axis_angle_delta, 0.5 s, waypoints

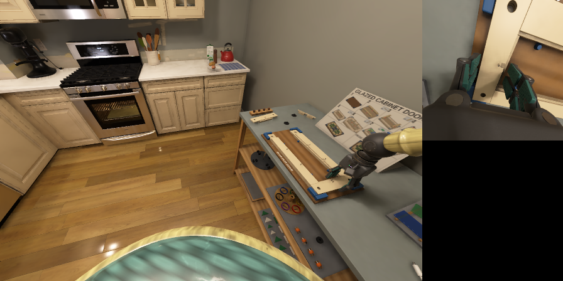R 639 -414 46, 0 0 -100, 84 54 0, 59. Base. Camera 129 26 618, 69 23 -68, 32 -95 0

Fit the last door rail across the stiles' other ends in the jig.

position: 0.0 -0.1 5.1
base: 0.0 0.0 0.0
